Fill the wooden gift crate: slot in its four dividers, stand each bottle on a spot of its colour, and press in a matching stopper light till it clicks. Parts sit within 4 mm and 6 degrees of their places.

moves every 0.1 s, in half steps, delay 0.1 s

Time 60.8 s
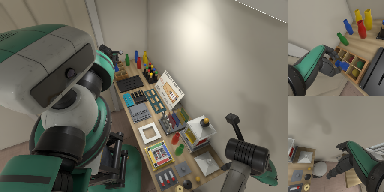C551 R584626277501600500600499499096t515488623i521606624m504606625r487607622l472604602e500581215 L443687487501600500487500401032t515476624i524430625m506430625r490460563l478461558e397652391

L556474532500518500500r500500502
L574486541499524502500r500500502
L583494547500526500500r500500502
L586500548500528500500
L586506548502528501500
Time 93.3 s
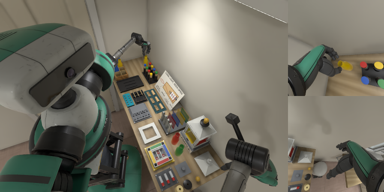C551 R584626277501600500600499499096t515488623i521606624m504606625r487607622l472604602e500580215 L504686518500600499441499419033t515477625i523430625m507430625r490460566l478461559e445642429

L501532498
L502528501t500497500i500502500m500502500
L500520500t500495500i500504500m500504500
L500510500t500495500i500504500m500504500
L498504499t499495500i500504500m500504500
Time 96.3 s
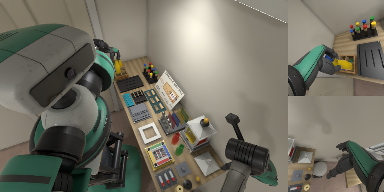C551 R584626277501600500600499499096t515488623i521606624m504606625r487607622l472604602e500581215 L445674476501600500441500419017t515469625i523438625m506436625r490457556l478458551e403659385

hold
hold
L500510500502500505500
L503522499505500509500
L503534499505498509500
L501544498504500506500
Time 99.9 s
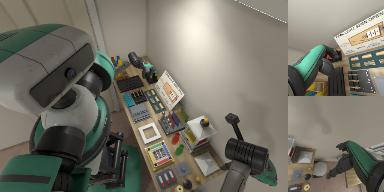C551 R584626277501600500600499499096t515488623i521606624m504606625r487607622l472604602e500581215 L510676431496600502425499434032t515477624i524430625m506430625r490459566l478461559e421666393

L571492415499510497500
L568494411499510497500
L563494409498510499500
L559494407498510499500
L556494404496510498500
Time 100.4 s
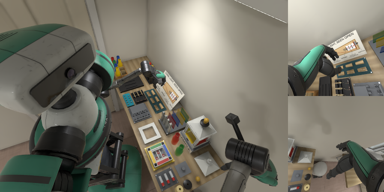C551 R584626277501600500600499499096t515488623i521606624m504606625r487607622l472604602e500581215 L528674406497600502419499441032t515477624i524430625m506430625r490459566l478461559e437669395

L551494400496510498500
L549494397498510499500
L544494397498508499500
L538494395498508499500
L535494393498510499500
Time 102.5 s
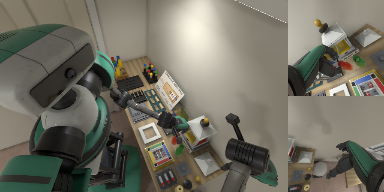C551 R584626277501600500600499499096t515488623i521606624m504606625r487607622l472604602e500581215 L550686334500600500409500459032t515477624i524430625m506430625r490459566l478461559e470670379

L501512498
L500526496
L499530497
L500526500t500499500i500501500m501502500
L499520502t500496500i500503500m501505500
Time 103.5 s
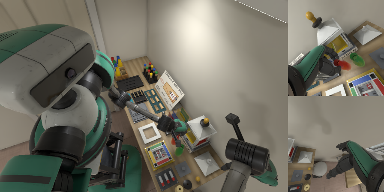C551 R584626277501600500600499499096t515488623i521606624m504606625r487607622l472604602e500581215 L550694333500600500409500459022t516473624i524435625m507437626r490459566l478461559e467671379

L500494500
L500470500i500504500
L500440500i500504500
L500414500i500504500m501500500
L498398504i500504500e543484489
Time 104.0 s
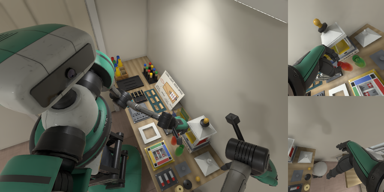C551 R584626277501600500600499499096t515488623i521606624m504606625r487607622l472604602e500581215 L550682333500600499409500459022t515475624i524441625m506436625r490459566l478461559e471670377

L498398514499500502500i500504500e545480495
L499408530499498502500i500504500e541480499
L497426549500496500500i500504500e516496483
L496444568500494500500i500505500e485514453
L491468587500494500500t500499500i500503500e473516472
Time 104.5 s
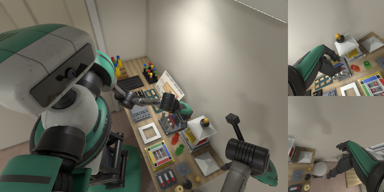C551 R584626277501600500600499499096t515488623i521606624m504606625r487607622l472604602e500581215 L550661342500600499410500457019t515475624i524446625m507436625r490459566l478461559e478667375

L488486599502492501500t501493499i499502499m499504499r500500499e474510517
L487498607502492501500t500497500i500502500m500503500r500501500e474504554
L483504610502492501500t500495500m500505500e468502563
L479508610502492501500t500497501m500504501r500500501
L476508607500492500500t500496501m500505500
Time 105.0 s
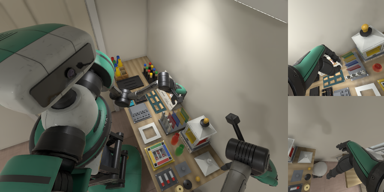C551 R584626277501600500600499499096t515488623i521606624m504606625r487607622l472604602e500580215 L546659372500600499413499451010t515470624i524450625m506441625r490460566l478461559e468669383

L473506603500492500500t500496500m500505500
L469506602502490501500t500494500m500506500
L467506603503490499500t500494500m500505500e451496545
L462506603503490499500t500495500m500504500
L459506602500492500500t500495500
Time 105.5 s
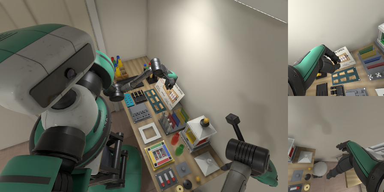C551 R584626277501600500600499499096t515488623i521606624m504606625r487607622l472604602e500581215 L537661401500600499418500443000t515462625i524450625m506449626r490460566l478461559e455670393

L456506599500492500500t500495500
L452506597502490501500t500496499i499502500m500502499
L448506596502490501500t501490496i499505498m499505497r500500498l501500498
L443508591502492501500t501486494i498507497m499507496r500500497
L440508590500492500500t501492497i499504498m499504498r500500497l501500497
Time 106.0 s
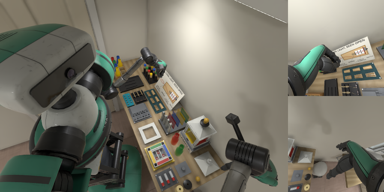C551 R584626277501600500600499499096t515488623i521606624m504606625r487607622l472604602e500581215 L524663427500600499422499437000t515458624i524451625m506451625r490460565l479460558e444669395

L436506588500490500500t500497499i499501499m500501499r500500497
L435506586502490501500m500501500r500500497l500500498
L431508584502490501500r500500497l500500498
L428508581500490500500r500499498l500499498
L423506577500492500500l500499499
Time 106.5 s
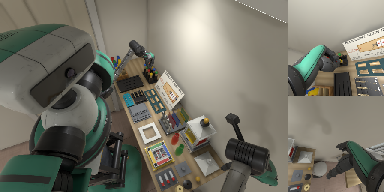C551 R584626277501600500600499499096t515488623i521606624m504606625r487607622l472604602e500581215 L506665451500600499428499430000t515458624i523450625m506450625r490460561l479460555e436668396

L422506574502492501500
L419508573502492501500
L418508570502492501500
L415510567502490501500
L413512564500490500500
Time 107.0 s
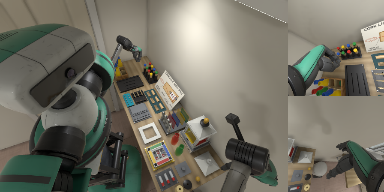C551 R584626277501600500600499499096t515488623i521606624m504606625r487607622l472604602e500581215 L486667470500600500433500426000t515458624i523450625m506450625r490459560l479459554e430667397

L412512562500492500500
L411514559502492501500
L409518554502492501500
L411522550502492501500
L424522543500494500500
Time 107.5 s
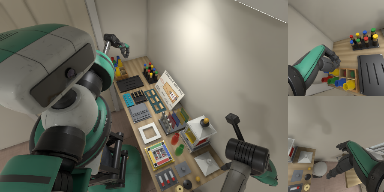C551 R584626277501600500600499499096t515488623i521606624m504606625r487607622l472604602e500581215 L459672487501600500439500420000t515458624i523450625m506450625r490459560l479459554e423664400

L442518530500496500500
L468510515i500502500
L490502504501498503500
hold
hold
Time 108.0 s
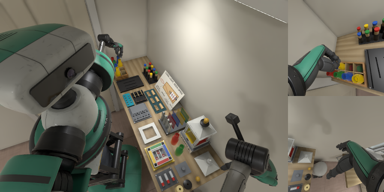C551 R584626277501600500600499499096t515488623i521606624m504606625r487607622l472604602e500581215 L451674492500600500441500419000t515458624i524450626m506450625r490459560l479459554e421663400

Li499502499
hold
hold
L528502485501502498500t500499500i500500499m500500499r500500501l500501501
L558502470501504498500t500507501i501492501m500491500r500500502l500500502
L578502456501506498500t500515501i501484501m500483500r500500504l500500503
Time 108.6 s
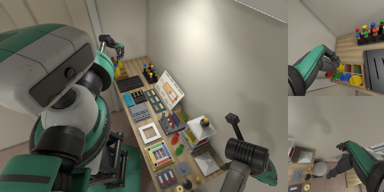C551 R584626277501600500600499499096t515488623i521606624m504606625r487607622l472604602e500581215 L457675489501600500440500420000t515459624i524448625m506449625r490459561l478460555e423664398

L591504446501508498500t500517500i501482500m500481500l500500503
L593504441501508498500i499487500
L592504438501508498500m500494500r500500502
L591504436501508498500l500500501
L590504433499510497500
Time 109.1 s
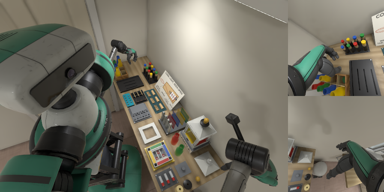C551 R584626277501600500600499499096t515488623i521606624m504606625r487607622l472604602e500581215 L482676472502600501435502424031t515476624i523430626m506430625r490459565l478460558e429669391

L587504430499510497500r500501501l500501501
L584504426501508498500
L582504425502508496500l501501501e503506482
L578502424502510496500e475494503
L574504420501510498500e461484523
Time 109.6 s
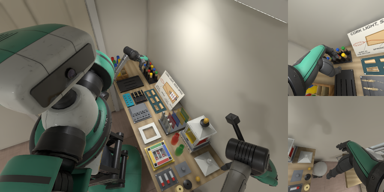C551 R584626277501600500600499499096t515488623i521606624m504606625r487607622l472604602e500581215 L503677454504600502429504430032t515477624i523430626m506430625r490460566l479461560e432671386

L573504415501510498500e473486524
L570506414499510497500e500498506
L567504411499508497500
L564504407501508498500
L559504403502510496500
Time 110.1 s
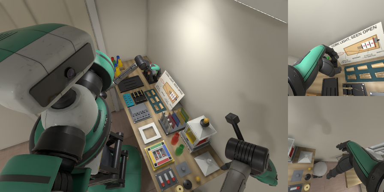C551 R584626277501600500600499499096t515488623i521606624m504606625r487607622l472604602e500580215 L524678427506600502423506437032t515477624i523430626m506430625r490460566l479461560e431670388

L554504403502510496500e519506497
L551502402501510498500e521502506
L547504400501510498500e524502503
L544506397501508498500e530506491
L540506395501508498500
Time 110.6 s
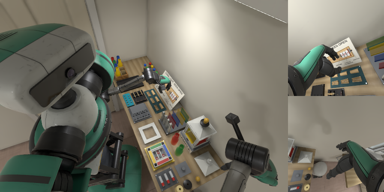C551 R584626277501600500600499499096t515488623i521606624m504606625r487607622l472604602e500580215 L537680400508600504418509444032t515477624i523430626m506430625r490460566l479461560e437672386

L537504394501510498500e532508479
L531502392501510498500e533504492
L527504392501510498500e536502495
L525506391501508498500e538504485
L521504390501508498500e545500490
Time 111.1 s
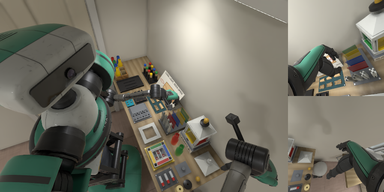C551 R584626277501600500600499499096t515488623i521606624m504606625r487607622l472604602e500580215 L546681370510599505414511451032t515477624i523430626m506430625r490460566l479461560e447673382

L517504388501510498500e546500488
L515504389499510497500e549498490
L511508392498508499500e548496483
L508512402500508500500e547494485
L503522417500506500500e536492491
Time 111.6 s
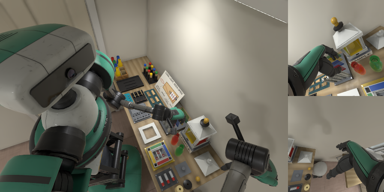C551 R584626277501600500600499499096t515488623i521606624m504606625r487607622l472604602e500580215 L549683340512599505410513458032t515477624i523430626m506430625r490460566l479461560e461672378

L502530442501504498500e529492503
L501520470e517494507
L499508491
hold
hold
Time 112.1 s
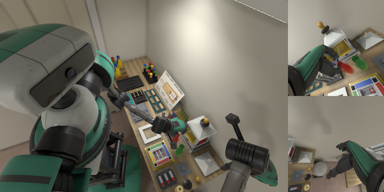C551 R584626277501600500600499499096t515488623i521606624m504606625r487607622l472604602e500580215 L549687332513599505410514459032t515477624i523430626m506430625r490460566l479461560e465671379

hold
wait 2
L499512502
L499524502499500502500
L499528502
L499524502t500498500i500504499m500502500
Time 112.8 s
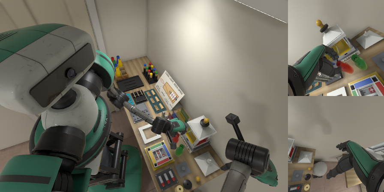C551 R584626277501600500600499499096t515488623i521606624m504606625r487607622l472604602e500580215 L549691333512599505410513459032t515477624i523430626m506430625r490460566l479461560e463672379

L498518499t500496500i500507499m500504500
L498512499t500496500m500505500
Lt500496500i500504500m500504500
Lt500497500i500503500m500504500
Lt500497500i500499500m500504500
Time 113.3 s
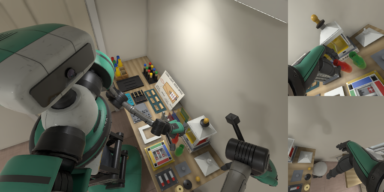C551 R584626277501600500600499499096t515488623i521606624m504606625r487607622l472604602e500580215 L549694333512599505410513459022t515472624i523437625m506435625r490460566l479461560e462672379

Lt500502500m500505500
L500494500t500495499i500502500m500502499r500500499l500500499
L500470500t501488497i499506499m500504498r500500497l500500497
L500440500t501488497i500505499m500502498l501500497
L500414500t500492498r500500497
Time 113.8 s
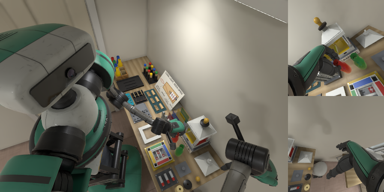C551 R584626277501600500600499499096t515488623i521606624m504606625r487607622l472604602e500580215 L549688333512599505410513459019t515471624i523438625m506436625r490460564l479461557e464671378

L501398503t500491498m500504498r500500497l501499497e544490488
L500398515t501490497i499505498m500505498r500500497e546486493
L499408530500498500500t501488497i499506498m500506498r500500497e539486499
L497426549500496500500t501487496r500500497l500500498
L496444569500494500500t501486496i499506498m500507497l500500498
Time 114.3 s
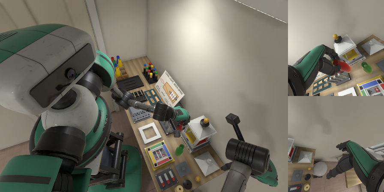C551 R584626277501600500600499499096t515488623i521606624m504606625r487607622l472604602e500581215 L549663339512599505410513458018t515471624i524438625m506436625r491460560l479460554e474668378

L492466588500494500500t502485496i499507498r500499497l500500498
L490484599499494502500t502484496i498508498m499509497l500499498
L488496605502492501500m499508497
L484504608502492501500r499499499
L480506606500492500500
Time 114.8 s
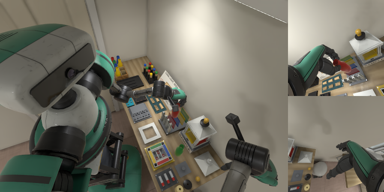C551 R584626277501600500600499499096t515488623i521606624m504606625r487607622l472604602e500581215 L547658363512599505413513453018t515470624i523438625m506437625r491459557l479459551e469668387

L477506605500490500500t501484495r499499499l500499499e440494551
L472506605502490501500e438492546
L470506605502492501500e436494535
L467508603500492500500r500498499e434496525
L463506602500490500500
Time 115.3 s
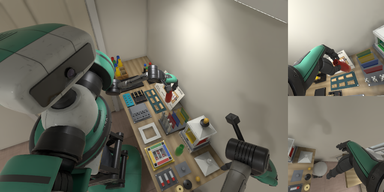C551 R584626277501600500600499499096t515488623i521606624m504606625r487607622l472604602e500581215 L539661395511599505417512446018t515470624i523438625m506437625r490458556l478458551e449667401

L459506602502490501500
L455506600502490501500
L452506597500490500500
L448506596500490500500
L444508594502490501500
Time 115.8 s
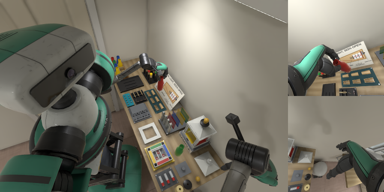C551 R584626277501600500600499499096t515488623i521606624m504606625r487607622l472604602e500581215 L527662422510599506422512438018t515470624i523438625m506437625r490457555l478458550e433666401

L441508593502492501500
L438506589500492500500
L435506586500490500500
L432506582502490501500
L428508581501490503500
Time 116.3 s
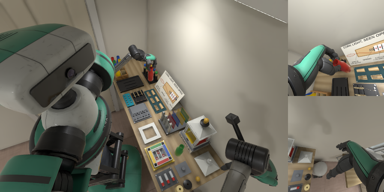C551 R584626277501600500600499499096t515488623i521606624m504606625r487607622l472604602e500581215 L510664446510599507427512432018t515470624i523438625m506437625r490457555l478458550e422664397

L425506579499490502500e465488495
L422506576500492500500e467488495
L419508573502492501500
L418508570502492501500
L417508566500492500500
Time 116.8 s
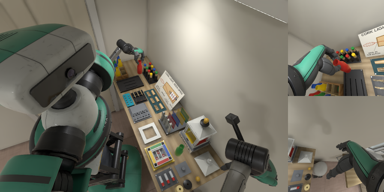C551 R584626277501600500600499499096t515488623i521606624m504606625r487607622l472604602e500581215 L490666466508599507432511427018t515470624i523438625m506437625r490457555l478458550e416662396

L413512564499490502500
L412514562501490503500
L411514559502492501500
L408518556500492500500
L410520552500492500500
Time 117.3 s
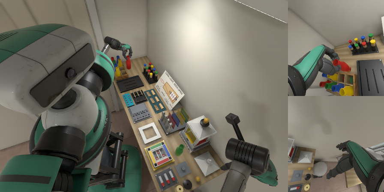C551 R584626277501600500600499499096t515488623i521606624m504606625r487607622l472604602e500581215 L467670483507599508438511422018t515470624i523438625m506437625r490457555l478458550e410660395

L424520543502494501500
L442520530501496503500
L470512516
L491502505500498500500
hold
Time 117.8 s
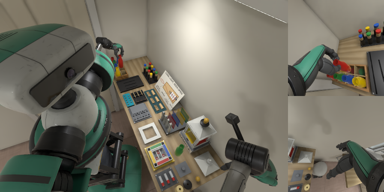C551 R584626277501600500600499499096t515488623i521606624m504606625r487607622l472604602e500581215 L451675492507599508441510420018t515470624i523438625m506437625r490457555l478458550e407658395

hold
hold
hold
hold
L503514499496500498500
L503530499493500497500
